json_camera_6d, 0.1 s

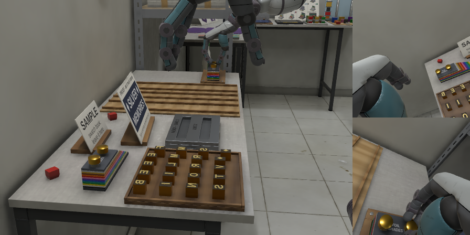R 160 -237 1649, -2 94 33, -90 -16 41, 15, tips 19 41 152, 33 74 153, 9 78 154. L 62 -100 648, 1 94 34, 100 -2 4, 119, tips 22 14 152, 30 -130 154, 6 -130 154. Base. Camera 415, 0 -94 -34
{"right": {"position": [0.160, -0.237, 1.649], "rotation": [-0.435, 0.292, -0.852, -0.900, -0.157, 0.406], "gripper": 0.015, "thumb": [0.019, 0.041, 0.152], "index": [0.033, 0.074, 0.153], "middle": [0.009, 0.078, 0.154]}, "left": {"position": [0.062, -0.100, 0.648], "rotation": [-0.049, -0.337, 0.940, 0.999, -0.022, 0.045], "gripper": 0.119, "thumb": [0.022, 0.014, 0.152], "index": [0.030, -0.130, 0.154], "middle": [0.006, -0.130, 0.154]}, "base": [0.000, 0.000, 0.000]}

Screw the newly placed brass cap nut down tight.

{"right": {"position": [0.159, -0.236, 1.649], "rotation": [-0.673, 0.238, -0.701, -0.740, -0.237, 0.630], "gripper": 0.013, "thumb": [0.021, 0.040, 0.152], "index": [0.033, 0.074, 0.153], "middle": [0.009, 0.077, 0.154]}, "left": {"position": [0.062, -0.100, 0.648], "rotation": [-0.050, -0.338, 0.940, 0.999, -0.020, 0.046], "gripper": 0.119, "thumb": [0.022, 0.014, 0.152], "index": [0.030, -0.130, 0.154], "middle": [0.006, -0.130, 0.154]}, "base": [0.000, 0.000, 0.000]}
